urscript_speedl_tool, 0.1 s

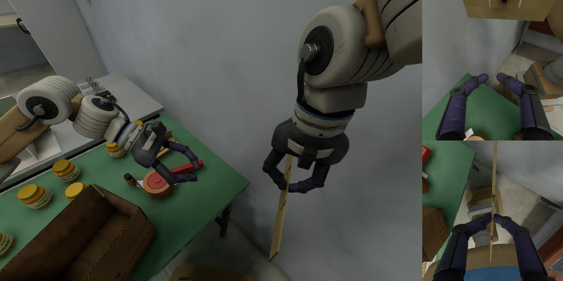R 142 290 162, 7 100 -4, 91 -8 -40, 0, tips 0 -7 145, 0 6 146. L -42 357 237, 80 58 -16, -20 -1 -98, 14, tips 0 15 146, 0 -15 147. Base. Camera 626, 0 72 69, 100 0 0

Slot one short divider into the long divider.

speedl(in_tool([0.000, 0.000, 0.000, 0.00, 0.00, 0.00]), a=5) # right
rq_move(255) # right
set_thumb([0.000, 0.000, 0.000]) # right
set_index([0.000, 0.000, 0.000]) # right
speedl(in_tool([-0.083, -0.060, -0.027, -0.03, -0.08, 0.27]), a=5) # left
rq_move(226) # left
set_thumb([0.000, 0.000, 0.000]) # left
set_index([0.000, 0.000, 0.000]) # left
set_base([0.000, 0.000, 0.00])
